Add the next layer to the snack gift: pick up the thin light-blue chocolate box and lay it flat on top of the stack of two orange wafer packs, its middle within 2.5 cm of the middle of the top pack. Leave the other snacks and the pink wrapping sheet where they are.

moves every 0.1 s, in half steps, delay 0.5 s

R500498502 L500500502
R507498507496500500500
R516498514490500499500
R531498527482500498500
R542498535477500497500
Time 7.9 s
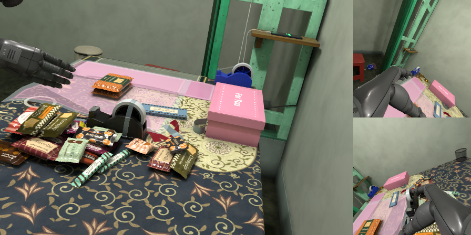C524 R435569464534546582591504460096t515488623i521606624m504606625r487607622l472604602e343603449 L414524608568543440433503426096t515512623i521394624m504394625r487393622l472396602e325557663

R554500544473498497500
R558500550471494497500
R560500551471492495500 L500498500
R560502551471490495500
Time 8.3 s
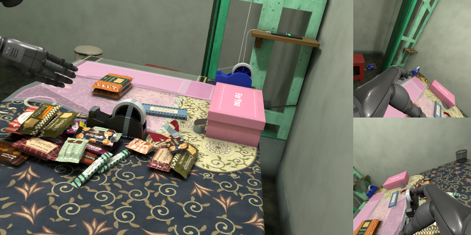C524 R438569466534551579592501460096t515488623i521606624m504606625r487607622l472604602e345602447 L414524609568543440433503426096t515512623i521394624m504394625r487393622l472396602e325557663

R563504553471486495500
R560506551471484495500
R560506551471482495500
R559506554469480494500
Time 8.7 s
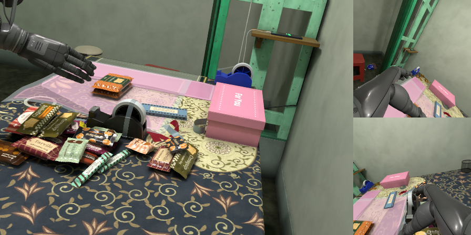C524 R449570475533564570593492464096t515488623i521606624m504606625r487607622l472604602e357598439 L414524609568543440433503426096t515512623i521394624m504394625r487393622l472396602e325557663

R559508554469478494500
R558512552471474491500
R558514552471472491500
R556516552471470489500
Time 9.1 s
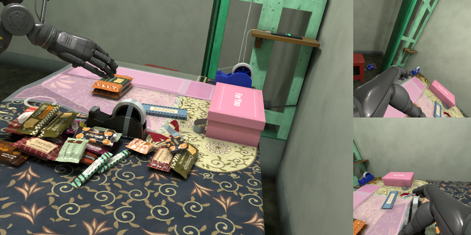C524 R461572484528576559596484476096t515488623i521606624m504606625r487607622l472604602e373592431 L414524608568543440433503426096t515512623i521394624m504394625r487393622l472396602e325557663

R556516552469468490500
R556518552468466488500
R554520552470464485500
R552524552470462483500
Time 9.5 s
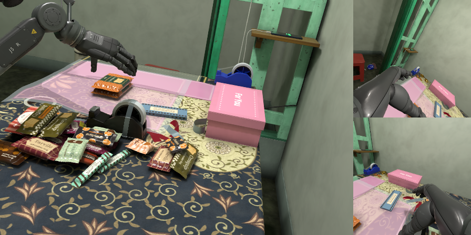C524 R471574493523585548597477494096t515488623i521606624m504606625r487607622l472604602e385584428 L414524608568543440433503426096t515512623i521394624m504394625r487393622l472396602e325557663

R550528552470460483500e567388502
R550530550470458481500
R548534545468458482500
R545536541467456480500e573316560
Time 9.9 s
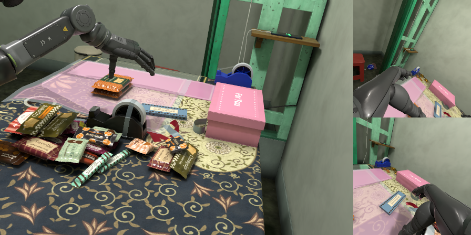C524 R484579503520593532593472524096t515488623i521606624m504606625r487607622l472604602e403567425 L414524608568543440433503426096t515512623i521394624m504394625r487393622l472396602e325557663

R541538541469454477500
R540546546469452475500
R537550544469450473500
R533556540466448472500
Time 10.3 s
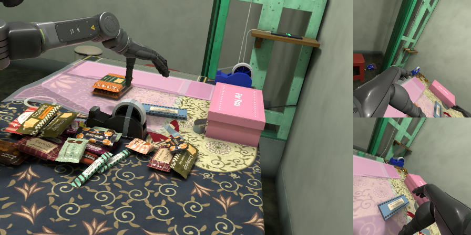C524 R495586512523596517578471555096t515488623i521606624m504606625r487607622l472604602e417540428 L414524608568543440433503426096t515512623i521394624m504394625r487393622l472396602e325557663

R526558535466448470500
R521556528470452469500
R516550520475458473500
R512542513482468480500
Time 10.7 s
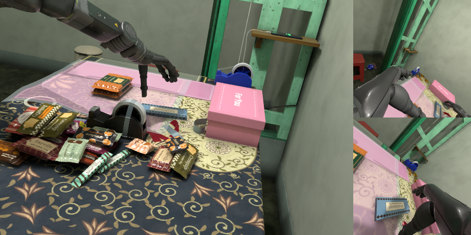C524 R504595519535594504552477582096t515488623i521606624m504606625r487607622l472604602e430518445 L414524609568543440433503426096t515512623i521394624m504394625r487393622l472396602e325557663

R507530511488478485500
R505520507
R502512502498498498500
hold
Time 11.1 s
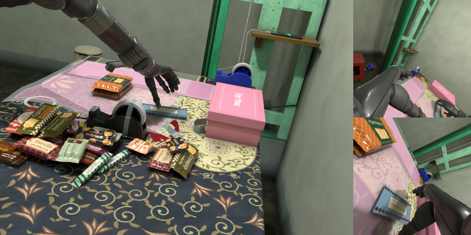C524 R509606525552586499519490598096t515488623i521606624m504606625r487607622l472604602e438520456 L414524609568543440433503426096t515512623i521394624m504394625r487393622l472396602e325557663

hold
hold
hold
hold
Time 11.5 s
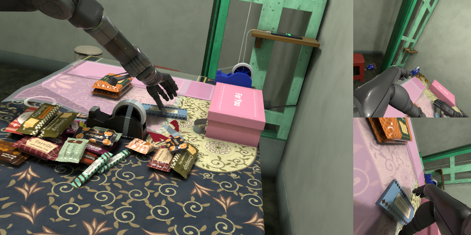C524 R511611526557582499509494599096t515488623i521606624m504606625r487607622l472604602e440524458 L414524608568543440433503426096t515512623i521394624m504394625r487393622l472396602e325557663

R496494502
hold
hold
hold
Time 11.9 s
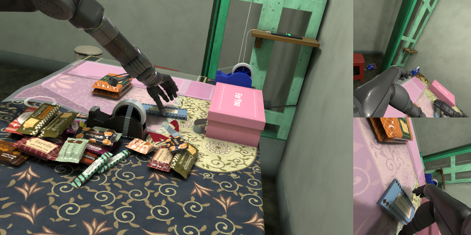C524 R511612526557582499509495599096t515488623i521606624m504606625r487607622l472604602e441524459 L414524608568543440433503426096t515512623i521394624m504394625r487393622l472396602e325557663

Rt500502501i500498501m500497500r500497500l500498501
R494500501500498498500t500505501i500495501m500495500r500495500l500497502
R490502501t500504501m500495500r500495500
R490506501500498498500t500505501i500495500m500495500r500495500
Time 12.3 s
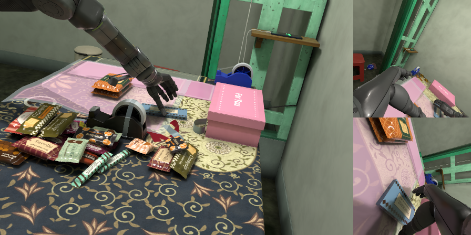C524 R511611527557582499509495599096t515488623i521606624m504606625r487607622l472604602e440524459 L414524608568543440433503426096t515512623i521394624m504394625r487393622l472396602e325557663

R494508503t500506501i500498500m500499500r500497500l500497502
R496510502t500502500i500499500m500498500l500499501
R498510500t500504501i500497501m500498500l500498501
R498510498t500499500i500499500m500499500
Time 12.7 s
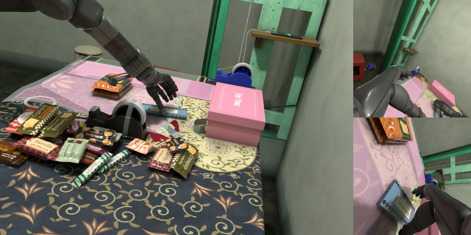C524 R510612527557582499509495599094t515492624i521601625m504602625r488602622l472602604e440525458 L414524609568543440433503426096t515512623i521394624m504394625r487393622l472396602e325557663

R498510498
R498510500t500498499
R498510500i500501500
R500496498
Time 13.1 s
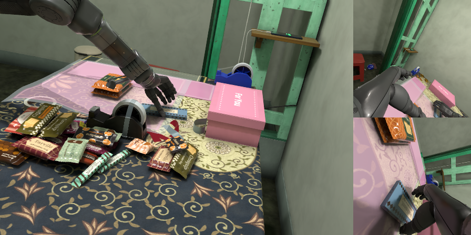C524 R510614527558582500508495600087t515496625i521598626m504599625r488599622l472599605e440528457 L414524609568543440433503426096t515512623i521394624m504394625r487393622l472396602e325557663

hold
hold
R498496500
hold
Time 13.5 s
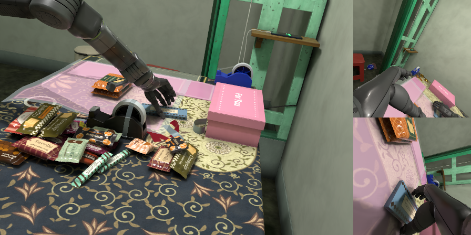C524 R510616527558582499508495600089t513495624i521598625m504599625r488599622l472597606e441530457 L414524609568543440433503426096t515512623i521394624m504394625r487393622l472396602e325557663

hold
Rt500506500i500495500m500495500r500495500l500495502
Rt500512500i500490500m500489500r500489500l500490503
Rt500513500i500489500m500488500r500488500l500488502
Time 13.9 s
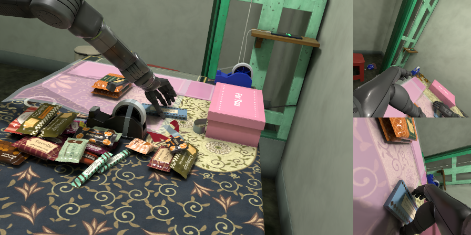C524 R510615527558582499508495600088t515495624i521598625m504599625r488599622l472597606e441529457 L414524609568543440433503426096t515512623i521394624m504394625r487393622l472396602e325557663

Rt500511500i500489500m500488500r500488500l500495500
Rt500505500i500499500m500499500r500495500
Rt501511500i500495500m500499500r500496500l500500499
Rt501518499i500492500m500497500r500497500l500498500
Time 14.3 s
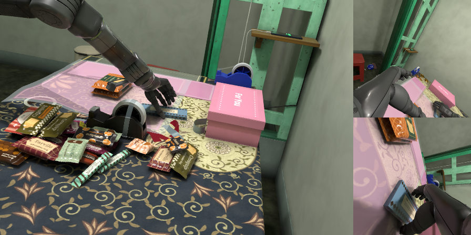C524 R510615527558582499508495600077t515501624i521593626m504593625r488593622l473590609e440529457 L414524608568543440433503426096t515512623i521394624m504394625r487393622l472396602e325557663

Rt501518498i500490499m500495499
R498492500t501517498i500489499m500494499r500497500l500497500
R498478500t501513498m500494499r500495500l500495500
R496458500t501508499i500492500r500495500l500495500
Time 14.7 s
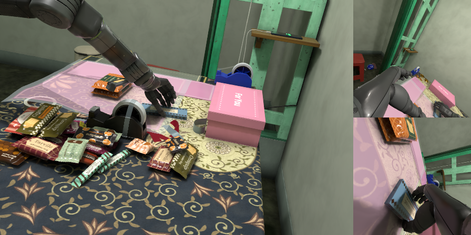C524 R510615527558582499508495600062t515509624i521587626m504586625r488583622l473585609e440529457 L414524608568543440433503426096t515512623i521394624m504394625r487393622l472396602e325557663

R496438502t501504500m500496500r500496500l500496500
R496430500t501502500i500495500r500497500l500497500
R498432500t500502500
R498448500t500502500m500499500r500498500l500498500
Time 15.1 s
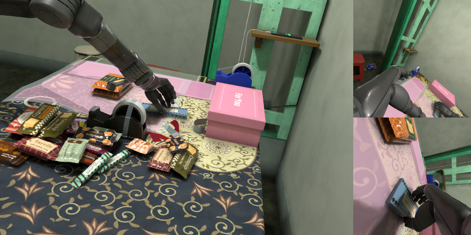C524 R510615527558582499508495600048t515519624i521582625m504581625r488580622l473581609e440529457 L414524608568543440433503426096t515512623i521394624m504394625r487393622l472396602e325557663

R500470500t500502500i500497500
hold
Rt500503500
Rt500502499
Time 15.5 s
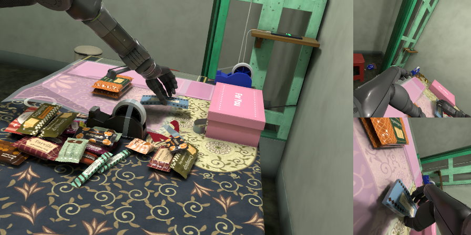C524 R510604527558582500508495600047t515518624i521580626m504578625r488574622l472576609e439519458 L414524608568543440433503426096t515512623i521394624m504394625r487393622l472396602e325557663

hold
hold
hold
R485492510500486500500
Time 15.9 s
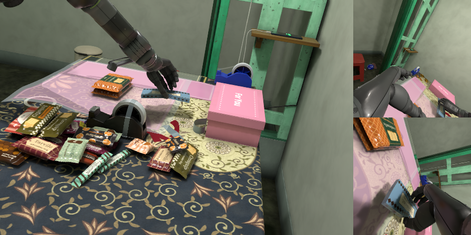C524 R510599527558582500508495600049t515515625i522581626m504578625r488573622l472575609e438512460 L414524609568543440433503426096t515512623i521394624m504394625r487393622l472396602e325557663

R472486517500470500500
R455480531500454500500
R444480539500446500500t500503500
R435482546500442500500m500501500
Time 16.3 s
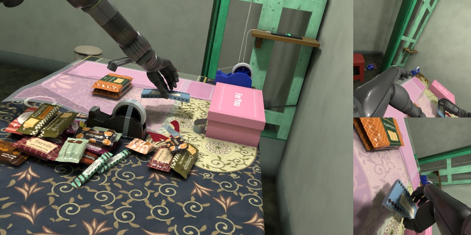C524 R510599527558582500508495600050t515514624i522580626m504578625r488573622l472575609e438512460 L414524608568543440433503426096t515512623i521394624m504394625r487393622l472396602e325557663

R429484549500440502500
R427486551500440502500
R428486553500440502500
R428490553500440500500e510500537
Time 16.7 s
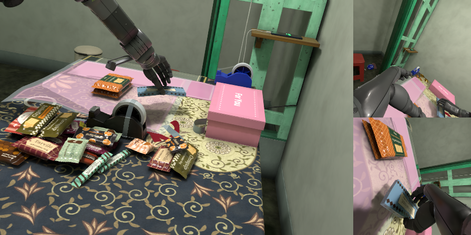C524 R503597533556582515482495598049t515514624i522580626m504577625r488573622l472575609e438506465 L414524608568543440433503426096t515512623i521394624m504394625r487393622l472396602e325557663

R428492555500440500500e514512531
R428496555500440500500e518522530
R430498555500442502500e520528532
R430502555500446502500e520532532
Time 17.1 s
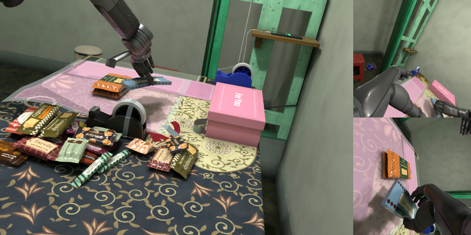C524 R489594543545582536444495583050t515514624i522580626m504578625r488573622l472575609e438503472 L414524609568543440433503426096t515512623i521394624m504394625r487393622l472396602e325557663

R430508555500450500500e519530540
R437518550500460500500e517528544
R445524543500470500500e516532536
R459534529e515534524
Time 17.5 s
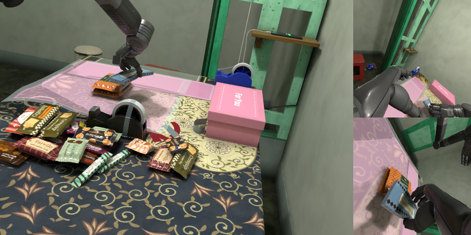C524 R475594555528582550416495555050t515514624i522580626m504578625r488573622l472575609e441506477 L414524609568543440433503426096t515512623i521394624m504394625r487393622l472396602e325557663

R476536517e512530515
R489530507
R494522503500500500500
R496510500
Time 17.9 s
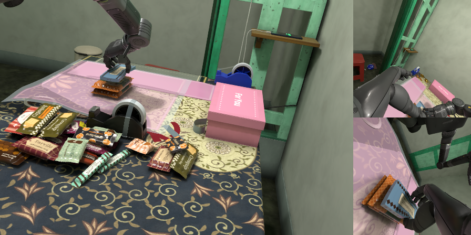C524 R462597565512582556404495529050t514514624i522580626m504578625r488573622l472575609e444512485 L414524609568543440433503426096t515512623i521394624m504394625r487393622l472396602e325557663

hold
hold
hold
R500498498
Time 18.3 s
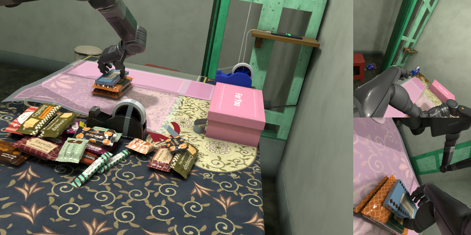C524 R459603568511582556404495527050t514514624i522580626m504578625r488573622l472575609e446515486 L414524609568543440433503426096t515512623i521394624m504394625r487393622l472396602e325557663

hold
Ri499498499
Rt501499501i499501500m500503501r500505500l500505501
Rt501492501i500508501m500510501r500514501l500513500
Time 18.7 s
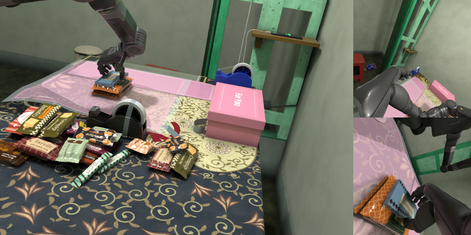C524 R459604568511582556404495527050t514514624i522580626m504578625r488573622l472575609e446516487 L414524609568543440433503426096t515512623i521394624m504394625r487393622l472396602e325557663

Rt501487500i500512500m500515500r500517501l500519498
Rt500488499i500511499r500516499
Ri500506499r500509499
Rm500502500l500502499
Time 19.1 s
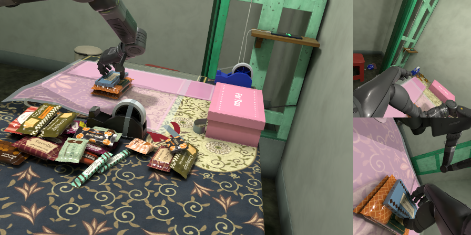C524 R459604568511582556404495527051t514514624i521581625m504579625r488574622l472576609e446516487 L414524609568543440433503426096t515512623i521394624m504394625r487393622l472396602e325557663

Rt500499500
R498496500t500499500i500501500m500501500r500501500
R498480498t500494500i500506500m500506500r500507500l500506497
R499460494t500489499i500510499m500512500r500509500l500510495
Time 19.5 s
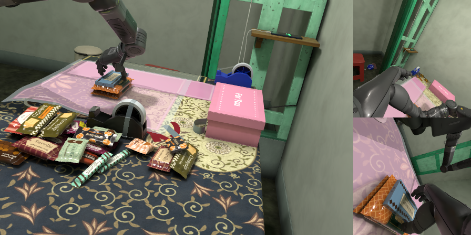C524 R459604568511582556404495527078t515500624i521594625m504593625r488594622l472595607e446516487 L414524609568543440433503426096t515512623i521394624m504394625r487393622l472396602e325557663

R504436479i500509499r500508500
R506422467r500506500
R511420452l499504498
R512428446
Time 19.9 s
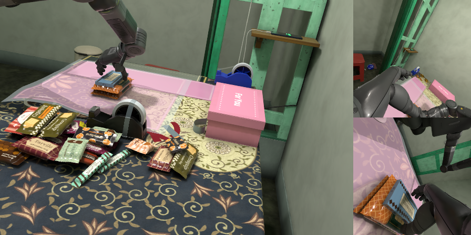C524 R459603568511582556404495527084t515497624i521597625m504596625r488597622l473594607e446516487 L414524609568543440433503426096t515512623i521394624m504394625r487393622l472396602e325557663

R512442446
R511454454
R508468465
R505476475
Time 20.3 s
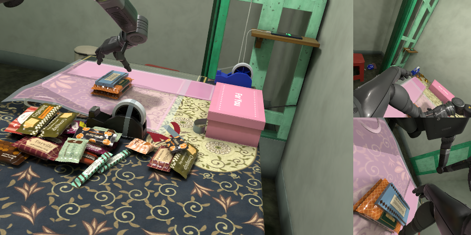C524 R460592563511582556404495527096t515488623i521606624m504606625r488606622l473602603e444510482 L414524609568543440433503426096t515512623i521394624m504394625r487393622l472396602e325557663

R502488486
hold
hold
hold
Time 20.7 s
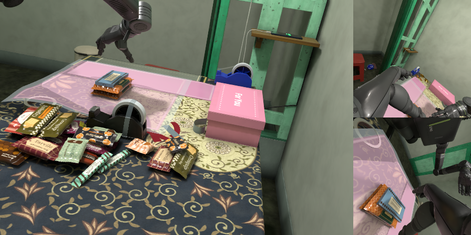C524 R462581553511582556404495527096t515488623i521606624m504606625r488607622l472604602e439504473 L414524609568543440433503426096t515512623i521394624m504394625r487393622l472396602e325557663

hold
hold
hold
hold
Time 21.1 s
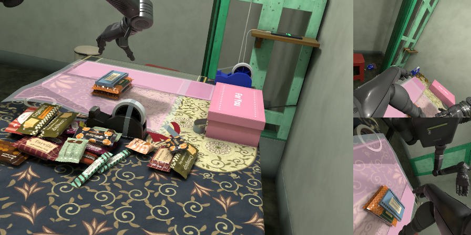C524 R463579551511582556404495527096t515488623i521606624m504606625r488607622l472605602e438503470 L414524609568543440433503426096t515512623i521394624m504394625r487393622l472396602e325557663

hold
hold
hold
hold
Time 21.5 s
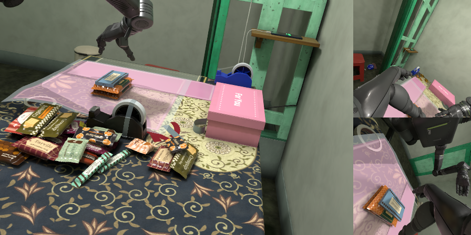C524 R463579551511582556404495527096t515488623i521606624m504606625r488607622l472605602e438503470 L414524609568543440433503426096t515512623i521394624m504394625r487393622l472396602e325557663

hold
hold
hold
hold
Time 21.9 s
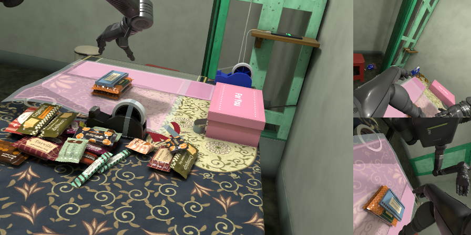C524 R463579551511582556404495527096t515488623i521606624m504606625r488607622l472605602e438503470 L414524609568543440433503426096t515512623i521394624m504394625r487393622l472396602e325557663

hold
hold
hold
hold
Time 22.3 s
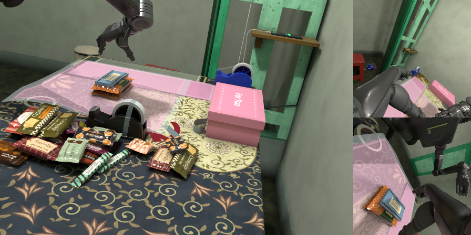C524 R463579551511582556404495527096t515488623i521606624m504606625r488607622l472605602e438503470 L414524609568543440433503426096t515512623i521394624m504394625r487393622l472396602e325557663

hold
hold
hold
hold
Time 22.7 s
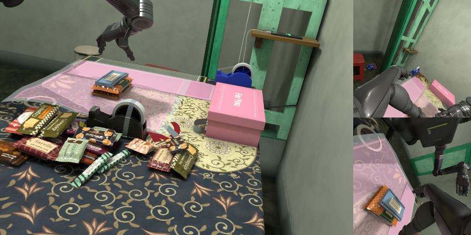C524 R463579551511582556404495527096t515488623i521606624m504606625r488607622l472605602e438503470 L414524609568543440433503426096t515512623i521394624m504394625r487393622l472396602e325557663

done
